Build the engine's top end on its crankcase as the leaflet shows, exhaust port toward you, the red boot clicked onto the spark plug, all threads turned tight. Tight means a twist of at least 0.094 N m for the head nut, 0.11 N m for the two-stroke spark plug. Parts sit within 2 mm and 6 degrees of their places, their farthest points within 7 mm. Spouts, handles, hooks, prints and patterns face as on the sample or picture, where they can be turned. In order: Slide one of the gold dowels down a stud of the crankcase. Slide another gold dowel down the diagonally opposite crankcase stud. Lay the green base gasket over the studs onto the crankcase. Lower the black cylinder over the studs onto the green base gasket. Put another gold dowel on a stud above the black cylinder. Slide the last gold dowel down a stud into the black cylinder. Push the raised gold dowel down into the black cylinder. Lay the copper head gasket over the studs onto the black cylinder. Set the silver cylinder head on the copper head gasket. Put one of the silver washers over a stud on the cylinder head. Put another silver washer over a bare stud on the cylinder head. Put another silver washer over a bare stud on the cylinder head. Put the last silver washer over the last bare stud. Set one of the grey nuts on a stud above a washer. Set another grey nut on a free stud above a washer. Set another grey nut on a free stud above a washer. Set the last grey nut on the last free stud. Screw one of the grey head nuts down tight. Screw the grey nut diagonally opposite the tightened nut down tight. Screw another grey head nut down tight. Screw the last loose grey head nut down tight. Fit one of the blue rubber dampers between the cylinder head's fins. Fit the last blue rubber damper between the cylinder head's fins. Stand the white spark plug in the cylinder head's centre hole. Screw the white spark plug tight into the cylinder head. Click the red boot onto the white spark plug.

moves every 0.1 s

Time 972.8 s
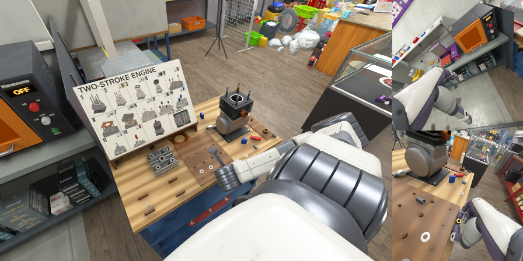C546 R533671348480593530584500555005t517532607i518562608m506543574r490540566l478539560e591586327 L355542209500600500570500429096t515512623i521394624m504394625r487393622l472396602e392551136 E456547

Ri501495500
Ri501495500
Rt501502500i501494500
Rt500499499i500499499
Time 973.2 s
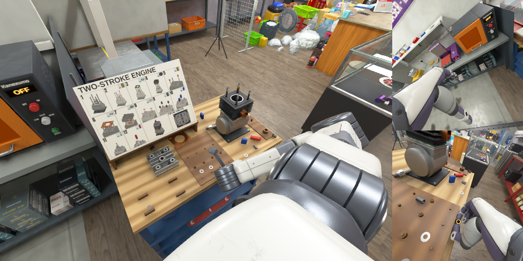C546 R533671348480593530584500555002t517533607i519557609m506543574r490540566l478539560e591586327 L355542209500600500570500429096t515512623i521394624m504394625r487393622l472396602e392551136 E456547

Rt500502498i500498498m500500499r500500499l500500499
Rt500504497i500496497m500500497r500500497l501500497
hold
Rt501504499i501495498m500500497r500500497l501500497
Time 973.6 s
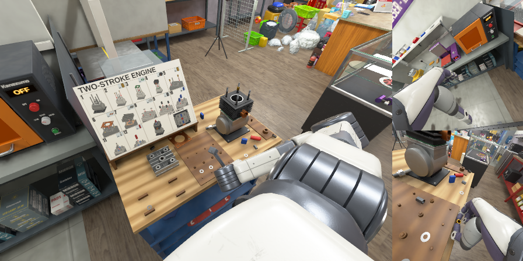C547 R534671348480593530584500555001t517534606i518557608m506543572r490540564l479539557e591586327 L355542209500600500570500429096t515512623i521394624m504394625r487393622l472396602e392551136 E456547

Rm500500497r500500497l501500498
Rm500500497r500500497l500500498
Rt500504498m500500497r500500497l500500498
hold
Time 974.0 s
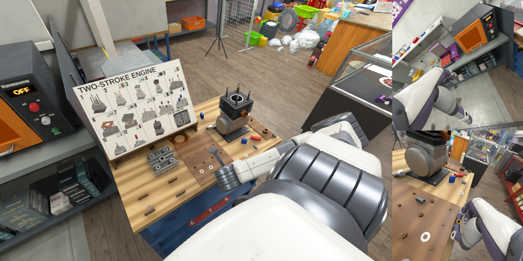C546 R533671348480593530584500555001t518534606i519557608m507544568r490540560l479540554e591586327 L355542209500600500570500429096t515512623i521394624m504394625r487393622l472396602e392551136 E456547

R500499500t500505498i501494497m500500497r500501497l500501498
R500495500t500507497i501492496m500500497l500501498
R500488501501501500500m500500497l500501498e503495499
R501479506t501508496i502491495m500501498r500501498e506489500
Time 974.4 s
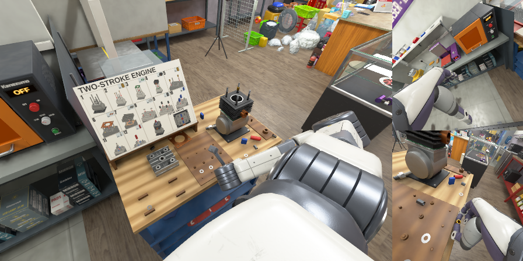C547 R534668349481593531584500554001t517534606i518557608m507544564r490541558l478541552e592585327 L355542209500600500570500429096t515512623i521394624m504394625r487393622l472396602e392551136 E456547

R502471512500502500500m500501498l500501499
R504462522500504500500r499501499l500501499
R505455530500505500500r499501499
R505451535500505500500
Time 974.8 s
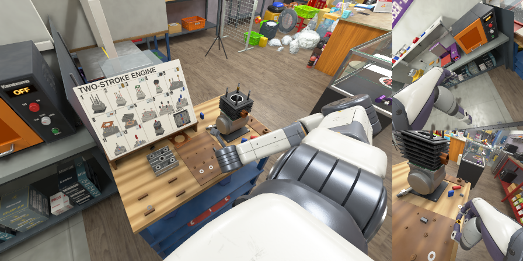C547 R535653358482593531587500550001t518534606i519556608m507545563r490542556l478542551e594574330 L355542209500600500570500429096t515512623i521394624m504394625r487393622l472396602e392551136 E456547

R505450536500505500500
R505450535500506500500
R505450536500506500500
R506450537500506500500
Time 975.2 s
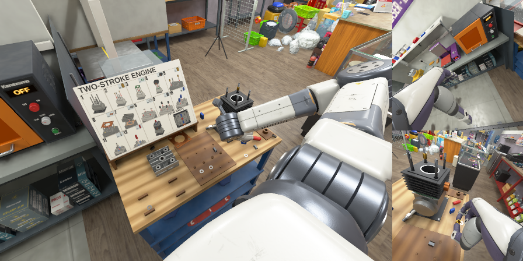C546 R537636370484593533590500544001t518534606i519556608m507545563r490542556l478542551e593555335 L355542209500600500570500429096t515512623i521394624m504394625r487393622l472396602e392551136 E456547

R506450537500505500500
R506450536500505500500e500469496
R506451536500505500500e502479495
R506454536500506500500e503489496
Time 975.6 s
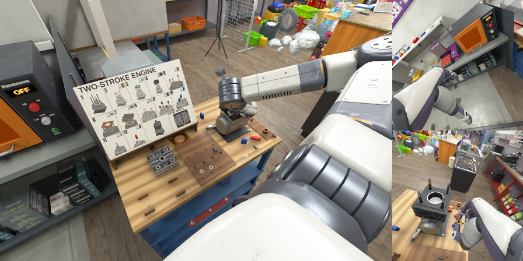C546 R539615385487593534593500537001t518534606i519556608m507545563r490542556l478542551e594542334 L355542209500600500570500429096t515512623i521394624m504394625r487393622l472396602e392551136 E456547

R506458536500505500500
R505468533500504500500
R503477531501503500500
R502492523501503500500
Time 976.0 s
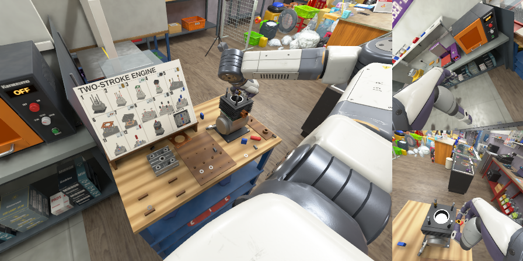C546 R541604397488593534595500532001t518534606i519556608m507545563r490542556l478542551e594543334 L355542209500600500570500429096t515512623i521394624m504394625r487393622l472396602e392551136 E456547

R502503516
R501509508
R501510503
hold
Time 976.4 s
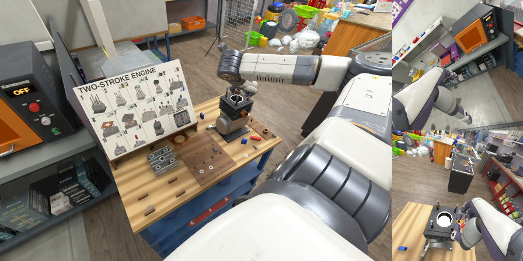C547 R541606401489593535595500531001t518534606i519556608m507545563r490542556l478542551e593551335 L355542209500600500570500429096t515512623i521394624m504394625r487393622l472396602e392551136 E456547

R500503499
hold
hold
hold
R500501501498500499500
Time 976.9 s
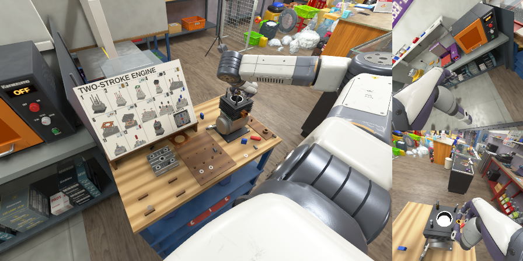C547 R541607401489593535595500531001t518534606i519556608m507545563r490542556l478542551e593550335 L355542209500600500570500429096t515512623i521394624m504394625r487393622l472396602e392551136 E456547

R500501501496500498500
R500503501495500498500
R500504501496500499500
R500506501
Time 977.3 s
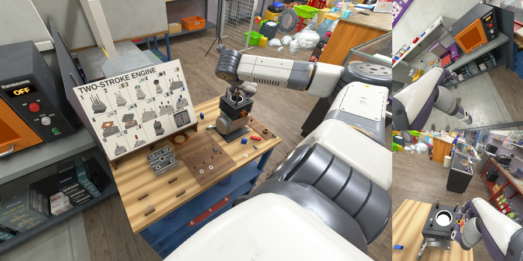C547 R541608401491595530595500531001t518534606i519556608m507545563r490542556l478542551e592557336 L355542209500600500570500429096t515512623i521394624m504394625r487393622l472396602e392551136 E456547

R500506501499500499500
R500507500
R500507500
R500507500
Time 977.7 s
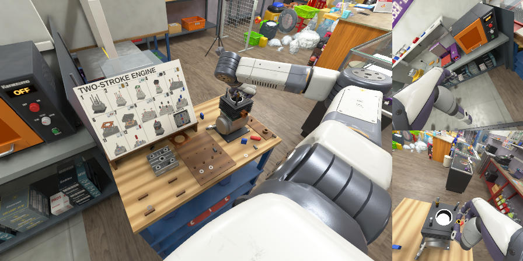C546 R542610401491595529595499531001t518534606i519557608m507545563r490542556l478542551e591560336 L355542209500600500570500429096t515512623i521394624m504394625r487393622l472396602e392551136 E456547

R499507500
R500507500
R500507500
R500498500
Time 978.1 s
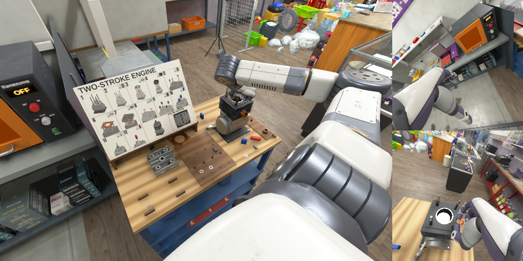C546 R542612401491595529595499531001t518534606i519557608m507545563r490542556l478542551e591561336 L355542209500600500570500429096t515512623i521394624m504394625r487393622l472396602e392551136 E456547

hold
hold
hold
hold
hold
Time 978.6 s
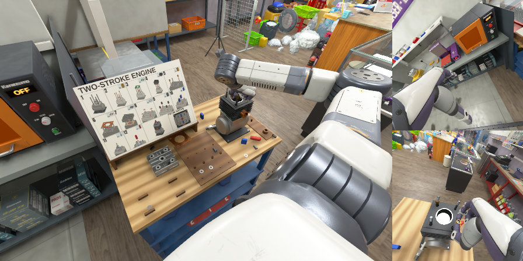C546 R542611401491595529595499531001t518534606i519557608m507545563r490542556l478542551e591560336 L355542209500600500570500429096t515512623i521394624m504394625r487393622l472396602e392551136 E456547

R499503500
R499507500
R500511500
R500513500
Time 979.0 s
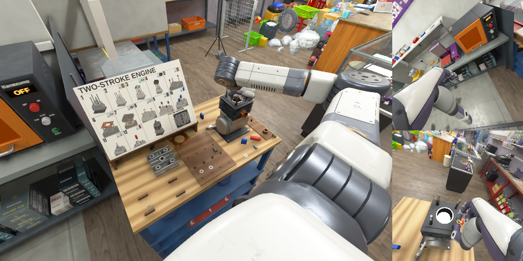C546 R541613401491595529595499531001t518534606i519557608m507545563r490542556l478542551e591562336 L355542209500600500570500429096t515512623i521394624m504394625r487393622l472396602e392551137 E456547

R500513500
R499511500
R499507500t501507497r500501500
hold
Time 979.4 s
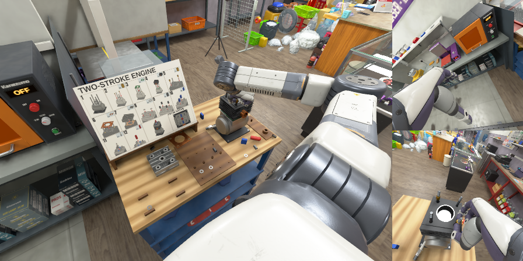C546 R541617401492595529595499531001t518534606i519557608m507545563r490542556l478542551e591564336 L355542209500600500570500429096t515512623i521394624m504394625r487393622l472396602e392551136 E456547

hold
hold
R499497500t500504499i500495498
R498493500t500499500i500499500
R498490500t500498500i500502500
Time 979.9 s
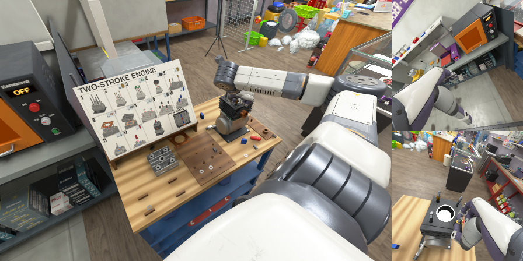C547 R541616401491595529595499531002t517534607i518557609m507545563r490543556l478542551e591563336 L355542209500600500570500429096t515512623i521394624m504394625r487393622l472396602e392551136 E456547

R498491499t500496500i500504499
R499494499t500497500i500503499
Rt500499500i500504500m500500501r500499501l500500501
Rt500501500m500499505r500497503l501498503
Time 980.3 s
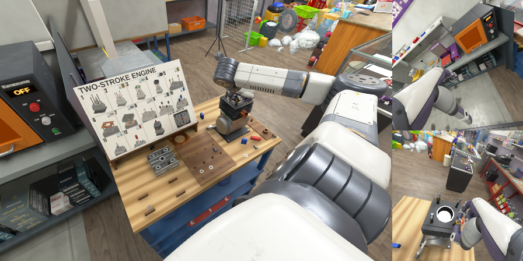C546 R541614401491595529595499531007t517531606i519561608m507545563r490543556l478542551e591563336 L355542209500600500570500429096t515512623i521394624m504394625r487393622l472396602e392551137 E456547

Ri499501500m500498507r500498506l501497504
Ri499500499m500499507r500500505l500499504
Rt500505500i500494499m500500507r500500507l500499506
hold
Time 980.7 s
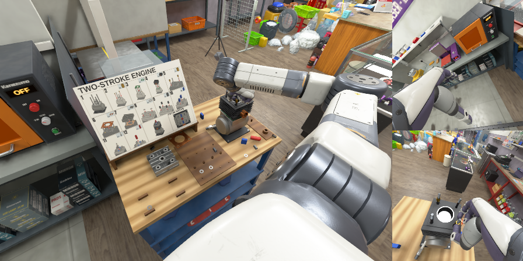C547 R541614401491595529595499531004t518533606i518561608m507543572r490541563l478539557e591563336 L355542209500600500570500429096t515512623i521394624m504394625r487393622l472396602e392551136 E456547

hold
Ri500500499
Rt500501500i500501500
Rt501501498i501495498r500500499
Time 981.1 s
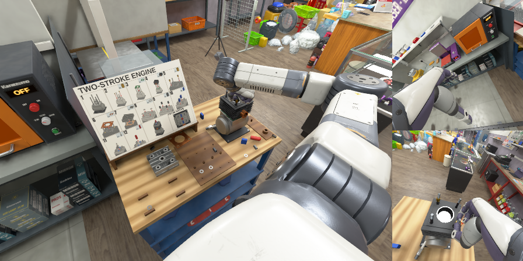C546 R541614401491595529595499531000t517537606i518559608m507543574r490540566l478539560e591563336 L355542209500600500570500429096t515512623i521394624m504394625r487393622l472396602e392551136 E456547

Rt502511493i503486493m500500497r500500497l501501498
Rt503519487i505479486
Rt502516489i504481487m500500497r500500497l501501497
Rt501513492i503484490m500500497r500500497
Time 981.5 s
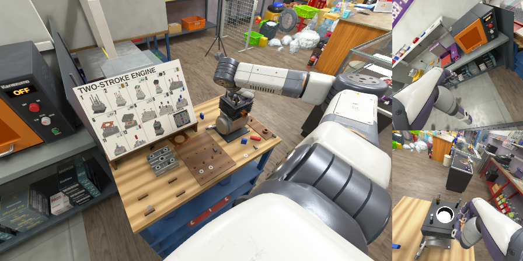C547 R541614401492595529595499531000t518538605i519557608m507543571r490540563l479540557e591563336 L355542209500600500570500429096t515512623i521394624m504394625r487393622l472396602e392551136 E456547

R499502499t501510494i503487492m500500497r500500497l501500498
R499506500t500508495i502488493m500500497r500500497l500500498
R499510500t500506496i502490494m500500497l500500498
R499515499t500506497i502491495m500500497r500501497l500500498
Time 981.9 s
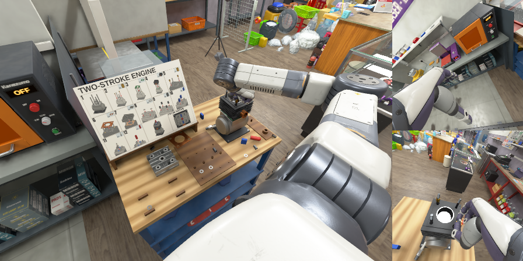C546 R541614401492595530595499531000t519538605i519556607m507543567r490540560l479540555e591563336 L355542209500600500570500429096t515512623i521394624m504394625r487393622l472396602e392551137 E456547

R499520499t500507497i501491496m500500497l500501498
R498524500t500510496i501488495m500500497r500501498l500501498
R499529500t501513494i503485493m500501498r500501498l500501498
R499534499t502518491i504480490
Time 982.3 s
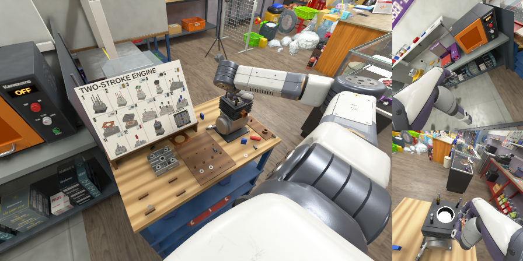C546 R541615403492594532595498530000t519537602i519557604m507544564r490541557l478541552e591564337 L355543210500600501570500429096t515512623i521394624m504394625r487393622l472396602e392551138 E456547

R499538499t502521490i504478488m500501499r499501499l500501499
R499543499496500500500t503523489i505476487r499501499
R499546499t503524489i505475487
R501506507499500500500
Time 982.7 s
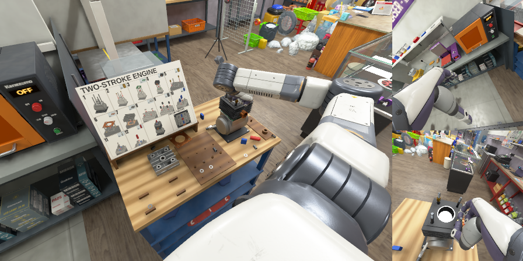C546 R541616404492594533595498530000t519538599i520559601m507545563r490542556l478542551e591566339 L355543210500600501570500429096t515512623i521394624m504394625r487393622l472396602e393552139 E456547

Rt502523492i504473490r500501500
R501507508t503523489i505473487 L502498509
Rt504524484i506474482
R500512507
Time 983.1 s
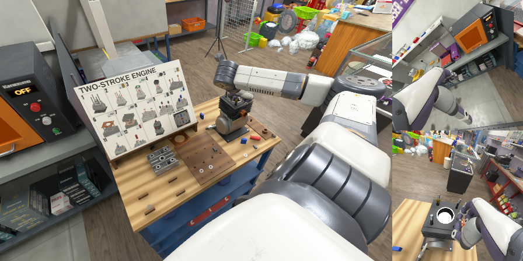C546 R541614403492594533595498530000t518537604i519556607m507545563r490543556l478542551e591564338 L355542210500600500570500429096t515512623i521394624m504394625r487393622l472396602e392551138 E456547

hold
R500511506
R500510506
R500510505
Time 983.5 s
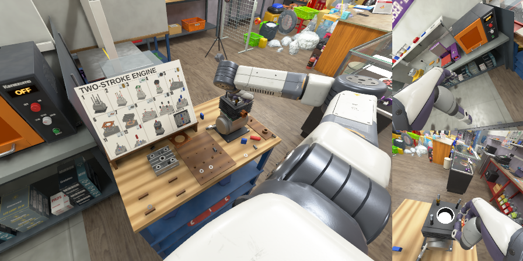C546 R541614403492594533595498530000t518537604i519556607m507545563r490543556l478542551e591564337 L355543209500600501570500429096t515512623i521394624m504394625r487393622l472396602e392551138 E456547

R500509505
R500508504
R500507503
hold
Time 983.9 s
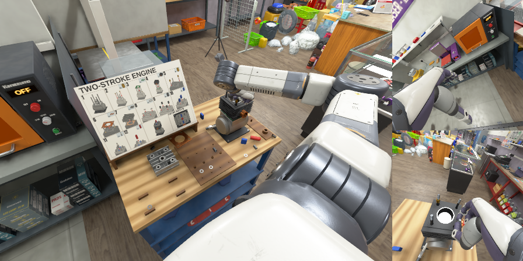C546 R541614402492594533595498530000t518538604i519556607m507545563r490543556l478542551e591563337 L355542209500600500570500429096t515512623i521394624m504394625r487393622l472396602e392551137 E456547

R501506502
R501505502
R501506502t503520487i505480486
R500509502498500500500t501507496i502492496
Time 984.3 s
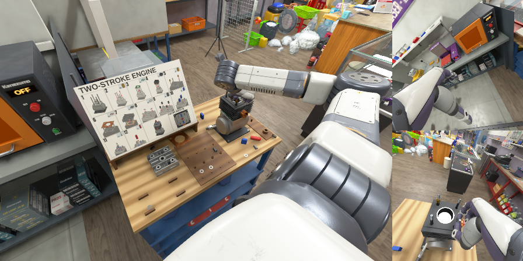C546 R542614402492594533595498530000t518537605i519556607m507545563r490543556l478542551e592562336 L355542209500600500570500429096t515512623i521394624m504394625r487393622l472396602e392551137 E456547

R500513501497500500500t500499500i500501500
R500516501496499500500t500497500i499503500
R500517501496499500500t499494501i499506501
R499511500t499491502i498511503m500499505r500498503l501498503
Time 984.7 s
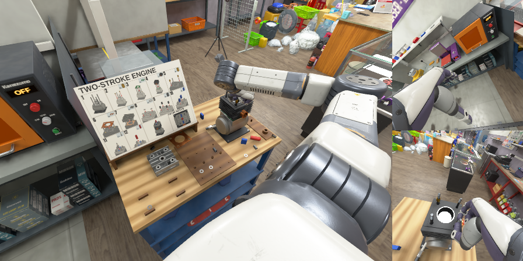C546 R542616402491595530595499531000t518535603i519556603m507545563r490543556l478542551e591564336 L355542209500600500570500429096t515512623i521394624m504394625r487393622l472396602e392551137 E456547

R499505499t499489504i497513506m500498507r500499503l500499503
R500499500t498488506i498508503m500498507r500498506l500499504
R500495501t499494504i500501501m499500506r500499504
Rt500501500i501498499m499501504
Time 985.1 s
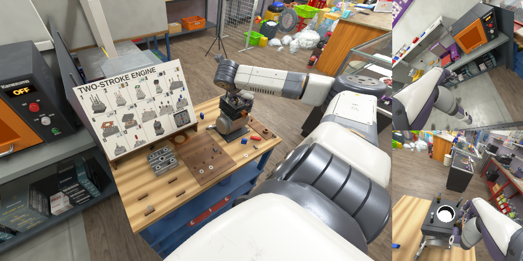C547 R541616401491595529595499531016t517524607i517568608m506542571r490541562l478540555e591563335 L355542209500600500570500429096t515512623i521394624m504394625r487393622l472396602e392551136 E456547

R500497499t500504499i500498499m500501503r500500502l501498503
Rr500500502
Rr500500502l501499503
Rr500500502
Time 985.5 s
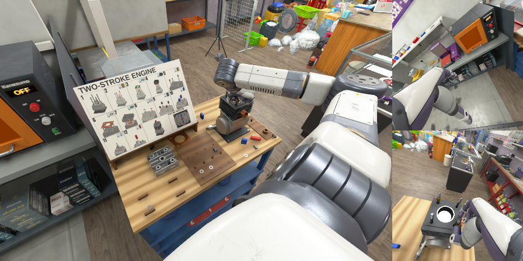C546 R541615401491595529595499531011t517528606i517566608m506543574r490541564l479539558e591563336 L355542209500600500570500429096t515512623i521394624m504394625r487393622l472396602e392551136 E456547

Rr500500502
hold
R500499500t500504500i500495500
R500498500501500501500
R500498500t500504500i500495500
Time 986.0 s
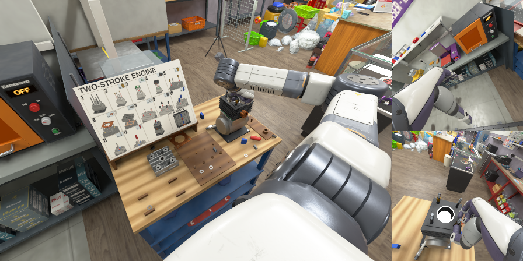C546 R541615401491595529595499531008t517530606i518564608m506543574r490541566l479539559e591563336 L355542209500600500570500429096t515512623i521394624m504394625r487393622l472396602e392551136 E456547

R500498499502501501500i500495500
Ri500495500
Rt500502500
R500500500t500503500i500498500
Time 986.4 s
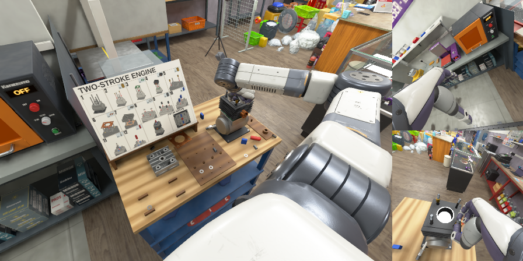C546 R541614401490595531595500530002t517534606i518557608m507543574r490541566l479539559e592561336 L355542209500600500570500429096t515512623i521394624m504394625r487393622l472396602e392551136 E456547

Rt500503500
Rt500500499i500498499
Rt501506496i502492496m500500498r500500498l500501499
Rt502511493i503487492m500500497r500500497l501500497
Rt502513493i503486491m500500497l501500497
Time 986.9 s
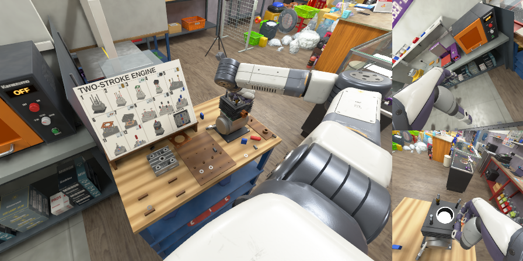C547 R541614401490595531595500530000t518537605i519555608m507543572r490541564l479539558e592561336 L355542209500600500570500429096t515512623i521394624m504394625r487393622l472396602e392551136 E456547

Rt501511494i502487492m500500497r500500497l501500497
Rt501510495i502488493m500500497r500500497
Rt501508496i502490494m500500497l500500498
Rt501506497i500492495m500500497r500500497l500500498
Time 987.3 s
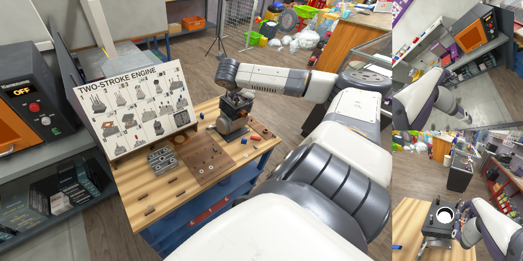C546 R541614401490595531595500530000t518537605i522554608m507544569r490540561l479539555e592561336 L355542209500600500570500429096t515512623i521394624m504394625r487393622l472396602e392551136 E456547

R500502500t501503499i497496498m500500497l500501498
R501505499t501501499i497499499m500500497r500501497l500501498
R501508498t501500500
R500511497t499500500i500499500m500501499r500501499l500501499
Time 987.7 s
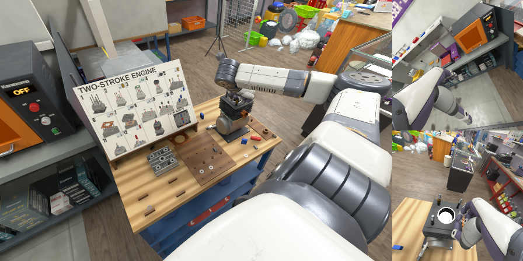C547 R541615402490594531595500530000t518537605i520552606m507544565r490541558l479540552e592562335 L355542209500600500570500429096t515512623i521394624m504394625r487393622l472396602e392551136 E456547

R500513497t499499500i500501501m500501501r500501501l500501501
R500515497499499500500t499500501i500500501m500500502l500500502
R500518497t499501500i500498500m500500501l500500501
R500518497t499504500i500496500m500500499r500501499l500500499
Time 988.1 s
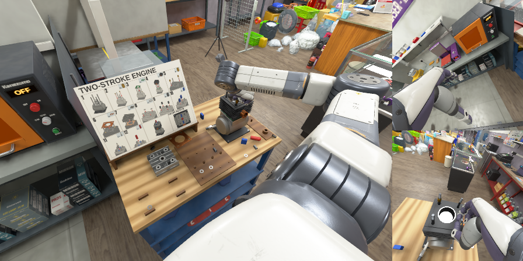C546 R541616403490594532595500531000t519538603i520553605m507544566r490542559l478541554e592563336 L355543209500600500570500429096t515512623i521394624m504394625r487393622l472396602e392551137 E456547

R500518497t500506499i501493499
Rt500506499i501493499m500501498r499501498l500501498
hold
Ri500495499
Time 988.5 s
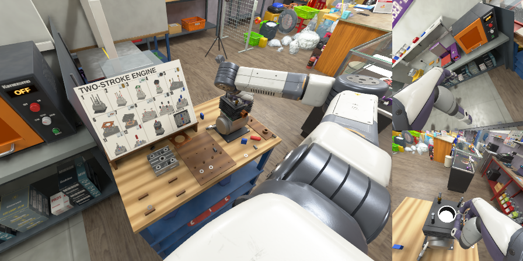C546 R541617403490594532595500531000t520540602i521552604m507545564r490543557l478542552e592563336 L355543209500600500570500429096t515512623i521394624m504394625r487393622l472396602e392551137 E456547

hold
R501513497t499502500i499497500
R501509497497500500500t500500501i500499500
R500505497496500499500t500498500i500502500
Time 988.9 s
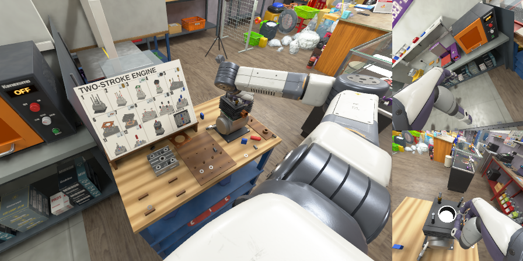C546 R541617402490594531595500531000t520539602i521552604m507545564r489543557l478542551e592563336 L355543209500600500570500429096t515512623i521394624m504394625r487393622l472396602e392551137 E456547

R500499496496500499500t500496501i500504501
R501495496497500499500i500503501
R501493497497500499500
R501493498t500501500
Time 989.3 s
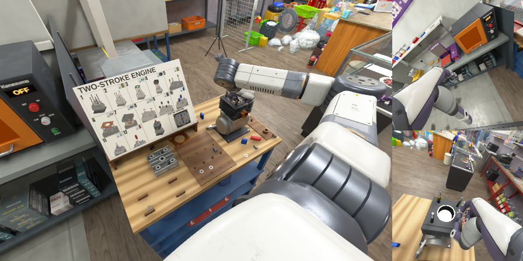C547 R541616401491596527595501531000t520536603i521556605m507545564r489543557l478542551e591564335 L355542209500600500570500429096t515512623i521394624m504394625r487393622l472396602e392551136 E456547

Rt500501499
R499499500
Ri500499499
hold
